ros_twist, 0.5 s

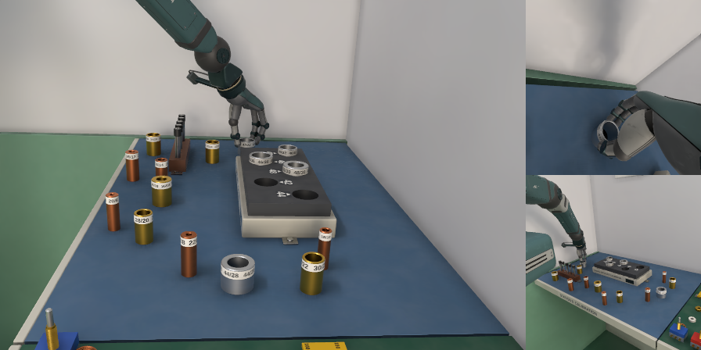R 776 201 37, 0 0 -100, 97 25 0, 35, tips 15 22 124, 24 73 125, 6 73 125. Camera 284 -807 356, 45 83 -34, 89 -46 5

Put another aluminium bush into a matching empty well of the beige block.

twist: {linear: {x: -0.003, y: -0.006, z: 0.037}, angular: {x: 0.00, y: 0.00, z: 0.00}}
gripper: {position: 0.020}
thumb: {thumb_x: 0.000, thumb_y: 0.002, thumb_z: 0.000}
index: {index_x: 0.000, index_y: -0.003, index_z: 0.000}
middle: {middle_x: 0.000, middle_y: 0.000, middle_z: 0.000}
